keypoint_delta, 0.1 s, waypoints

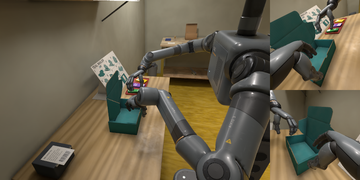R -12 484 881, 1 83 -56, -86 -29 -43, 50, tips 17 13 124, 27 80 125, 6 81 125, -16 80 121. L -1 494 658, 8 97 23, 61 13 -78, 61, tips 17 -8 123, 27 -85 124, 6 -86 125, -16 -86 121. Base. Camera 1506, -2 49 87, 100 4 0

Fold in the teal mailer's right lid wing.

R498509537490480465498484487t500505500i500496500m500497500r500496500 L487497556492501461480511475t500505500i500495500m500495500r500495500 B500500500
